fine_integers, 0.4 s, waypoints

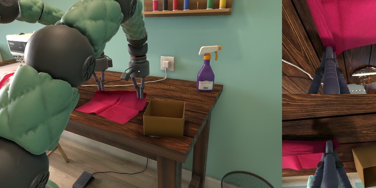R 631 -62 58, 1 0 -100, 47 -88 1, 4. L 635 156 59, 0 -1 -100, -97 -23 0, 4. Camera -68 -478 402, 79 47 -38, 49 -87 -5
63149,-6182,5812,30433,7547,177,350,63497,15562,5906,24557,-19522,58,433

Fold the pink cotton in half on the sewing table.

55957,-5660,7812,30283,7237,1569,0,58538,16200,7906,24924,-19133,-36,0
